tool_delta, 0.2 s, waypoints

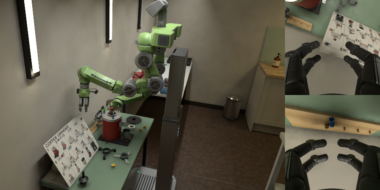R -325 1017 1775, -72 69 0, 0 0 -100, 21, tips 19 -19 131, 18 18 131, -18 18 131, -18 -18 131. L -352 758 1473, -5 100 0, 9 0 -100, 57, tips 19 36 147, 18 -37 147, -18 -37 147, -18 37 147. Base. Camera 1811, 3 40 92, 100 -7 0

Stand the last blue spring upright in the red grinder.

R510500511500500500499t500500499i500500501m500500499r500500501 L500500500500500500501t500500500i500500500m500500500r500500500 B500500500
